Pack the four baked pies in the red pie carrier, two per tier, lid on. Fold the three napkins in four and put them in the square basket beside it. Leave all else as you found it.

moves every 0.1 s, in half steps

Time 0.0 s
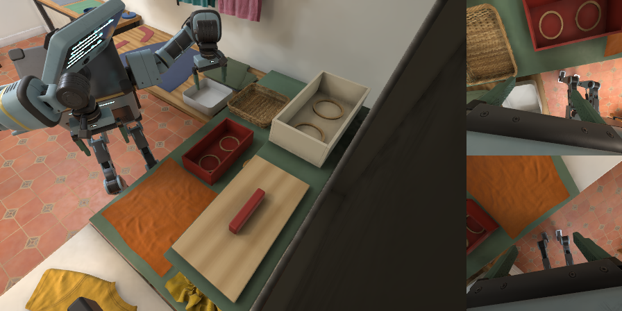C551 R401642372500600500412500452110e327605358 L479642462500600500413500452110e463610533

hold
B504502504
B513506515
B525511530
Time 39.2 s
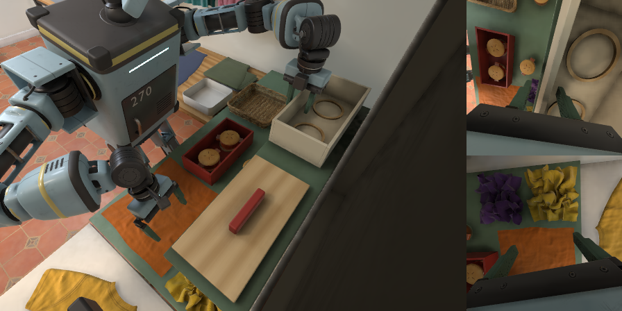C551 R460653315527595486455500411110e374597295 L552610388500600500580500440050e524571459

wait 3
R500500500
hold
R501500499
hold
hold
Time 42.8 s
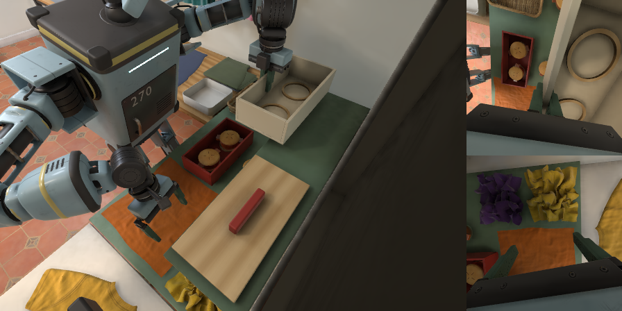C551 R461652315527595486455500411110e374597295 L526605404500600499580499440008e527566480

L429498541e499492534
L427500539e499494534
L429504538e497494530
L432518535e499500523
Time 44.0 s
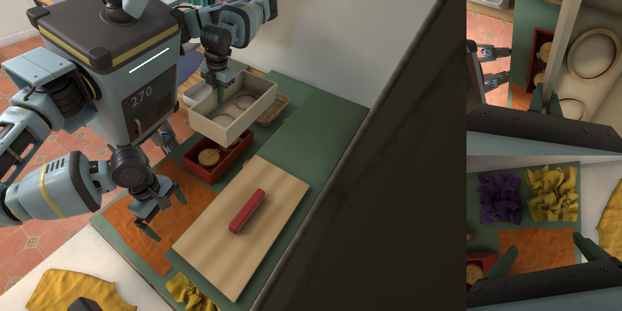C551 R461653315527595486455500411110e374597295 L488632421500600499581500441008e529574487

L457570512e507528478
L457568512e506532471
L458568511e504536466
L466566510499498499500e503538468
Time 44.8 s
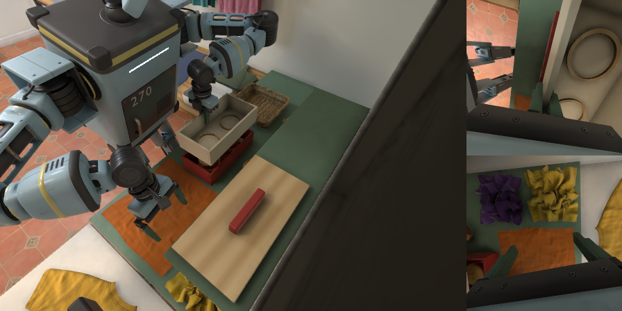C551 R461652315527595486455500411110e374596295 L474661425500600499581500441008e531590476

L500542500e499530493
L501532499e499522496
L500522500e499514496
L500512500
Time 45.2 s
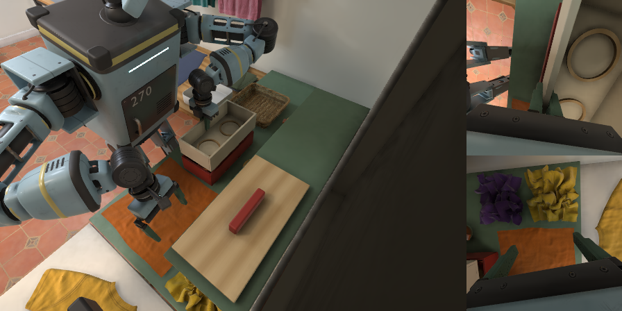C551 R461652315527595486455500411110e374596295 L474669426500600499581500441008e531596475

hold
hold
hold
L500502500
L499508501
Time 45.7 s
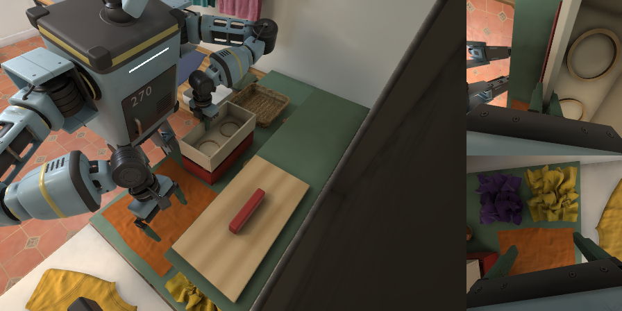C551 R461652315527595486455500411110e374596295 L474670425500600499581500441008e531597475

L496510501
L497508500
L500504500
hold
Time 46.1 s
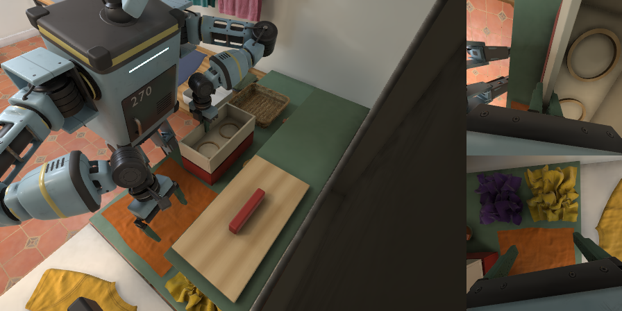C551 R461653315527595486455500411110e374596295 L474673426500600499581500441008e531599475

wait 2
L500498500
L499500499
L499504499
L500506500
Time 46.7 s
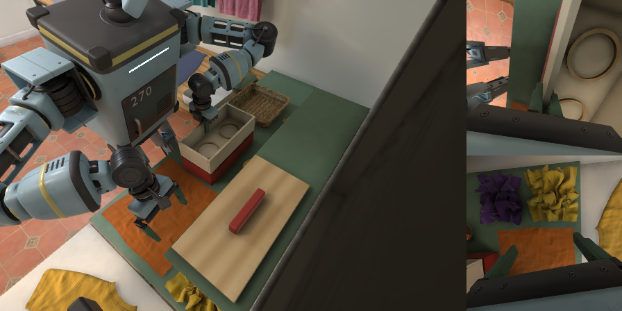C551 R461653315527595486455500411110e374596295 L473674426500600499581500441008e531599474

L500506500
L500506500
L499504499
hold
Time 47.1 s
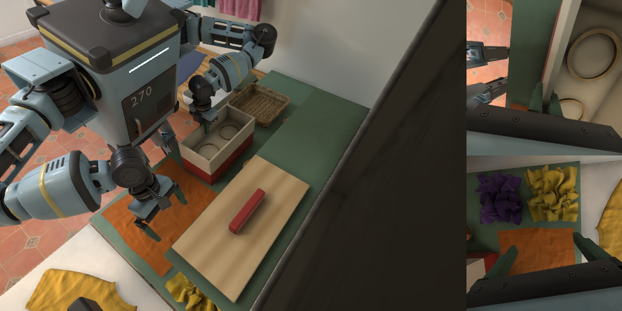C551 R461652315527595486455500411110e374596295 L473675426500600499581500441008e530600474

L500500500
hold
hold
L500504500500500500528
hold
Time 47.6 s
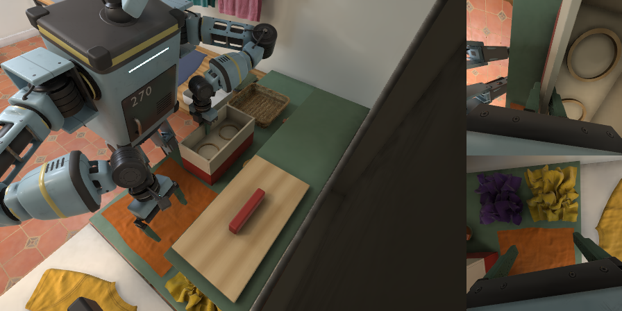C551 R461653315527595486455500411110e374596295 L473676426499600500581500441023e530600474

hold
hold
hold
hold
R509498513500496500500 L501484499
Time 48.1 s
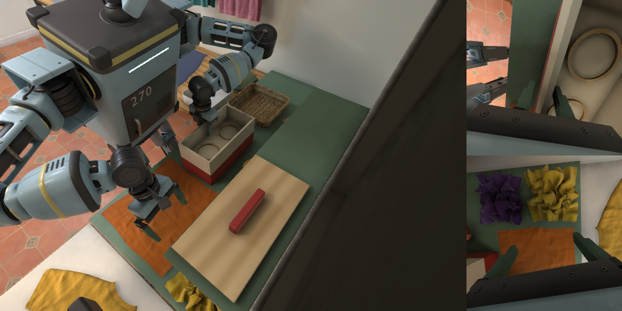C551 R461653315527595486455500411110e374596295 L473675426500600499581500441036e530601474

R521498526500490500500 L501464499
R532498541500484500500 L503446500500502500503
R540498553501482501500 L504434502500502500506e501448507
R544496557501480501500 L511430503500502500500
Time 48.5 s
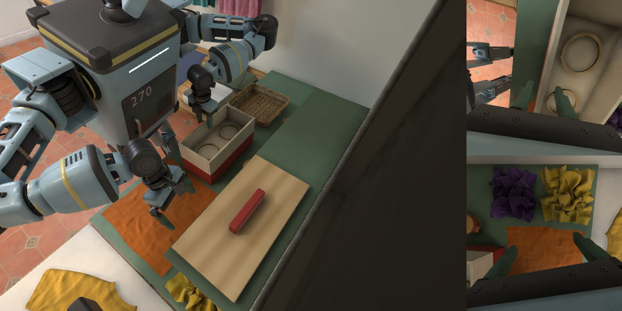C551 R469652325528595490466500406110e383596294 L474663426500600499580499440042e531593475

R544496557500478500500 L524436508501506499510
R544496557500478500500 L550460519503516497500
R546496559500478500500 L575482529503526497510
R546496559501480501500e567494511 L588496534504530496500
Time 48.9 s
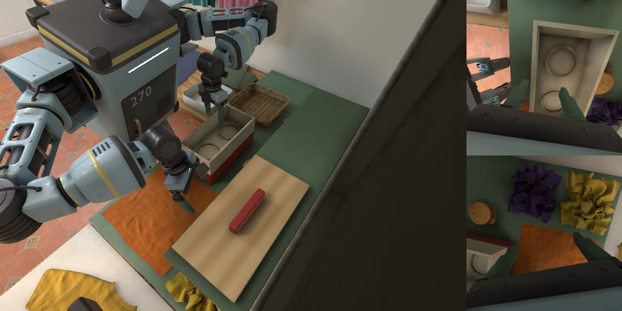C551 R479651337529596495482500402110e398597295 L487655430502600501571499430062e531586488

R544496557501480501500 L592498535503530494510
R543496556500478500500 L592500535503530494500e486494583
R544496557500478500500 L593500534503530494510e483494573
R544498557500480500500 L592500532503530494500e483498567
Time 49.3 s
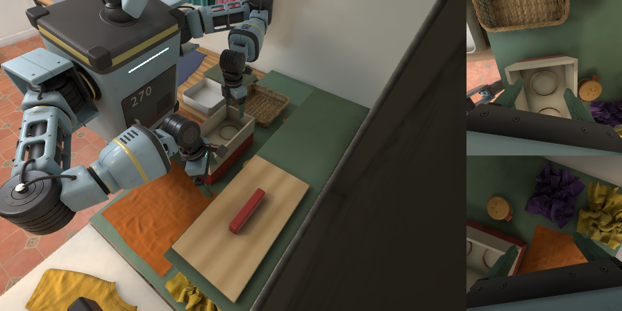C551 R489650350529596499498500400110e413596299 L507655437506600502553499415082e529585506

R544502557501478501500 L591500534503530494510
R544506557501478501500 L591498534503530494500
R544510554500480500500 L592500532503532494510
R542516551500480500500 L592502532502532493500
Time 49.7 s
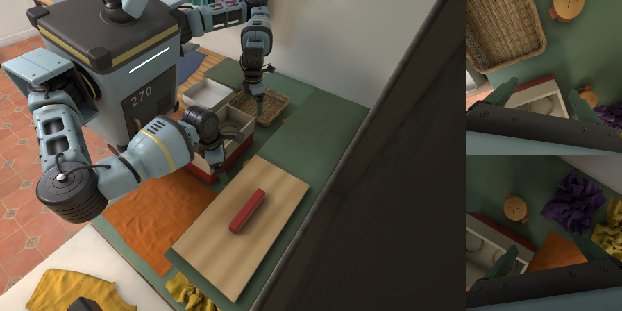C551 R498652362528596504514500401110e426597305 L527655445510600502532499405102e525586518

R540520547500482500500 L591504534502530493508
R538522544500484500500 L591508531505530493500e489500524
R536526543500484500500 L588514528505530493500e494500511
R538530541500484500500 L584520524502528493500
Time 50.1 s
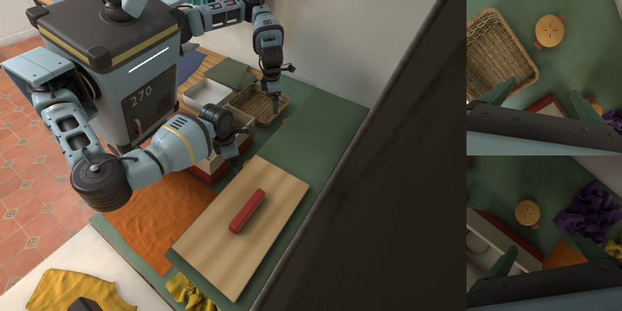C551 R507658372526596507527500404110e436600313 L547658451515599502510500401110e522587524

R538532541500484500500 L580528522500526494500
R538530541500484500500 L580530519499524493500
R535532541500484500500 L576536518499524493500
R535532541500484500500 L574538516499524493500
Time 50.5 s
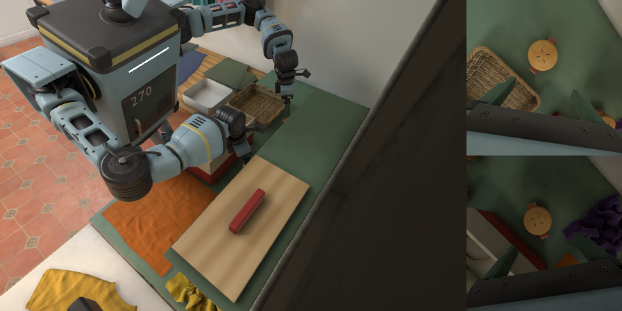C551 R515665381525596511539500408110e445604321 L564665455519598498492500400110e522590524

R535530538500484500500 L571536516500524492500
R528524531500488500500 L559528514500520494500
R519518523500492500500 L543520509499514496500
R511508512 L522510504
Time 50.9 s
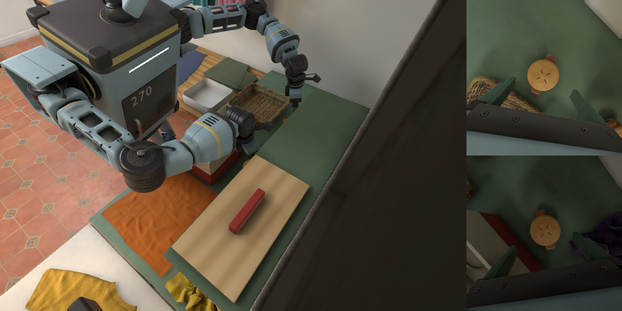C551 R521670387523597512546500411110e451607329 L576671458522597495479500402110e523593522

R503502503500498500500
hold
hold
R503518500 L501516499
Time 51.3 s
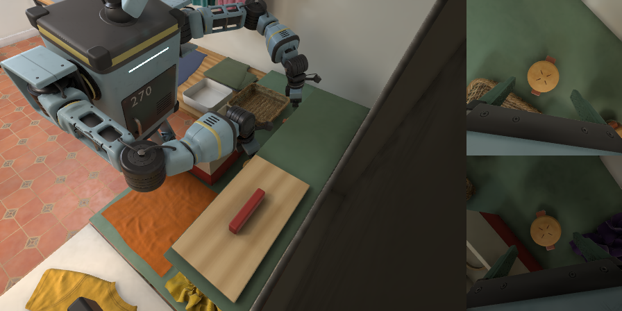C551 R521670387523596512547500412110e451607329 L576671458522597495479500402110e523593522

R507536502 L504536499
R511558503 L508558500e511514479
R515568505 L511566498e511518474
R514568506 L511562498
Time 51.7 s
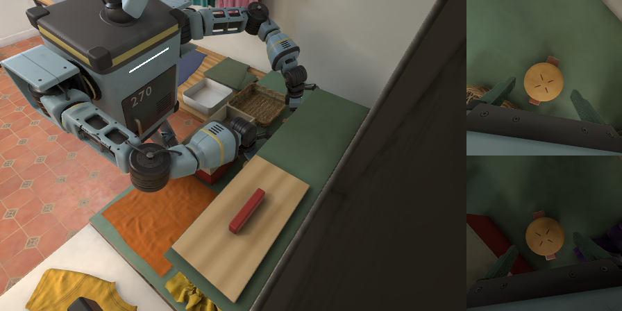C551 R524683388523597512547500412110e452614333 L578684457522597495479500402110e525597518

R513554505 L510552499
R510550505 L508548500
R510544505 L509540498501500499500
R508534503 L509530498
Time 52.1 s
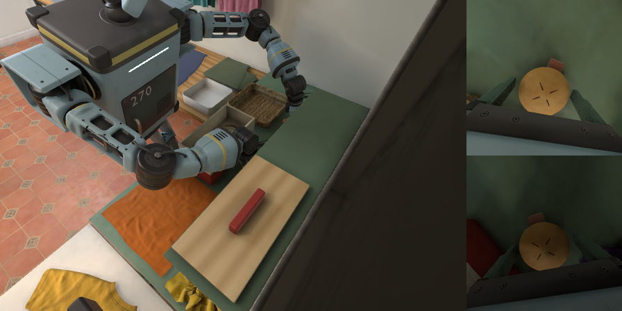C551 R526693389523597512547500412110e453619338 L580693457522597496479501402110e526602514

R506524503 L506522497
R504510502 L503512500
hold
R500500500 L500500500
hold
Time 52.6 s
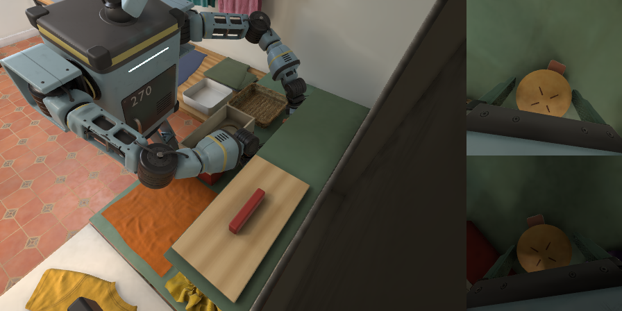C551 R526695389523596512547500412110e453621339 L580695457523597496479501402110e527603512

R500500500500500500497 L500500500500500500497
hold
R500500500500500500497 L500500500500500500497
hold
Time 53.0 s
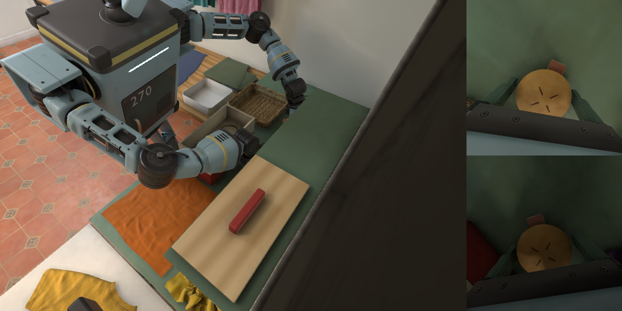C551 R526695389523596512547500412105e453621339 L580696457523597496479501402104e527603512

R500500500500500500497 L500500500500500500497
hold
R500500500500500500497 L500500500500500500497
hold
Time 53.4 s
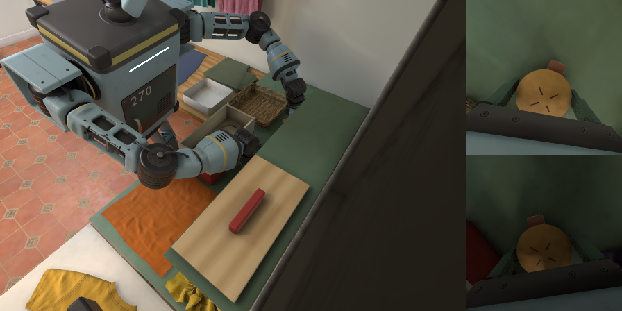C551 R526696389523596512547500412099e453621339 L580696457522597496479501402098e527603512

R500500500500500500497 L500500500500500500497
hold
R500500500500500500497 L500500500500500500497
hold
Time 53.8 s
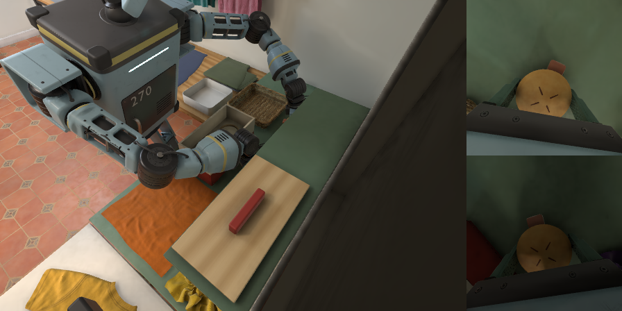C551 R526696389523596512547500412093e453621339 L580696457522597496479501402092e527603512

R500500500500500500497 L500500500500500500497
hold
R499500499500500500497 L500500500500500500497
hold
R500500500500500500497 L500500500500500500497
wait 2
R499482499 L499490501
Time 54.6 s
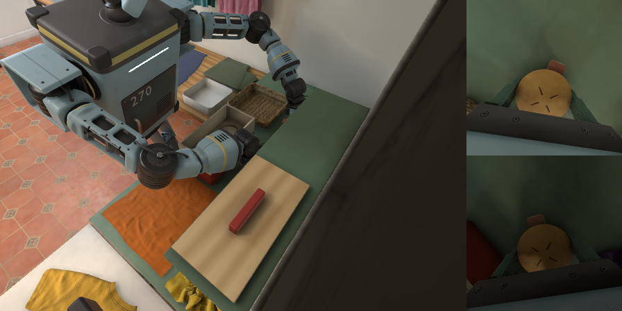C551 R526695389523596512547500412090e453621339 L580696457522597496479501402089e527603512

R497462500500500500497 L497478500
R496434501 L499460499
R491418502 L494452500
R491412502 L494450500
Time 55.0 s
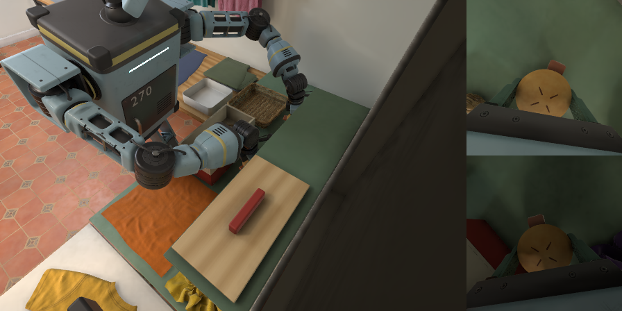C551 R525683389523596512547500412090e453615335 L580689457523597496479501402089e526600515

R490414504499500501500 L496450501499500501500
R491416502 L496452501
R493414504 L494452500
R489416502 L490452498
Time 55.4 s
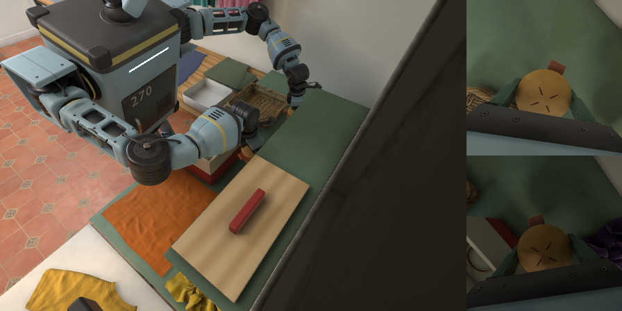C551 R524665390523597512547500411090e454604332 L579678457522597495479500402089e525596518

R481420503 L487452498
R463436510500506500500 L485454498
R443454514500514500500 L482456498500498500500e495478513
R427476518500518500500 L478456496e495478510
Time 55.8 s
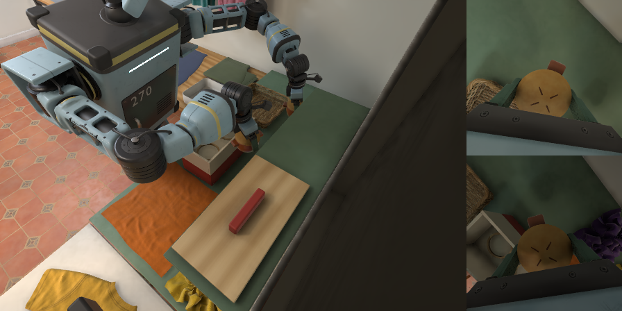C551 R516651392523597511542500409090e452597328 L576669457522597495479500402089e524592521

R421490518500518500500 L475458496500496500500
R421496521500518500500 L472460493500496500500
R418502520500520500500 L468468494501496501500
R418500520500520500500 L466466493500496500500
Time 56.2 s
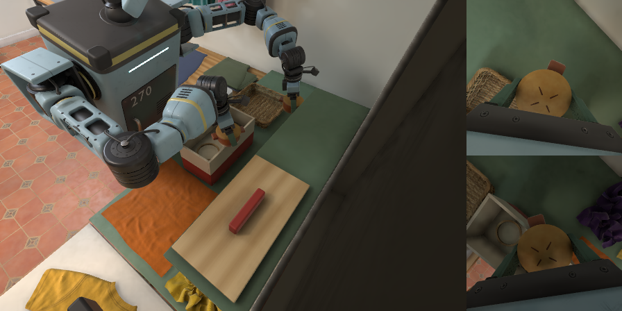C551 R499650397525597507528500404090e449596325 L570661455522597496482500402089e522589524

R420500519500518500500 L465468491500496500500
R426506519500518500500 L465468491500496500500
R436516516499516501500 L464468493500496500500
R460528510500510503500 L465468491500496500500
